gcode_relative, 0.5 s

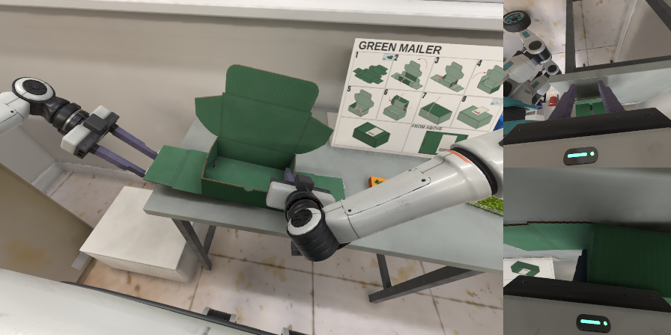R 503 -14 24, 85 14 -51, -6 98 16, 3. L 443 371 42, 3 -71 -70, 100 5 -1, 54. Base. Head 12 50. Camera 145 16 460, 63 13 -76, 21 -98 0

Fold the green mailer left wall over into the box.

T1 G91 G1 X-0.4 Y-0.2 Z0.0 A0.4 B-0.1 C-0.3 S0.2
T2 G91 G1 X4.7 Y-35.8 Z10.9 A-3.9 B7.9 C6.9 S54.5
